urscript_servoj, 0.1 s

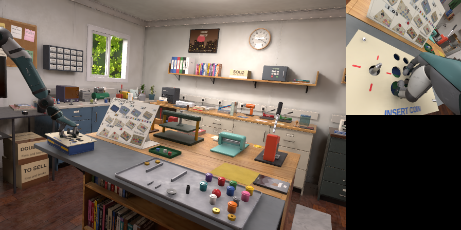R joints -57 80 74 -11 -1, 400 547 54, 1 -1 -100, 53 85 0, 9, tips 17 29 107, 18 62 109, 7 45 63. Torso joints 860. Base. Camera 1577 -157 452, -56 81 -16, 81 57 9
servoj([-0.9923, 1.4008, 1.2828, -0.1843, -0.0185])
rq_move(232)
set_thumb([0.017, 0.029, 0.107])
set_index([0.018, 0.062, 0.109])
set_middle([0.007, 0.045, 0.063])
set_torso([0.860])
set_base([0.000, 0.000, 0.0000])

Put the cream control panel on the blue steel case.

servoj([-0.9932, 1.4100, 1.2755, -0.1862, -0.0175])
rq_move(255)
set_thumb([0.018, 0.039, 0.102])
set_index([0.020, 0.050, 0.103])
set_base([0.000, 0.000, -0.0004])
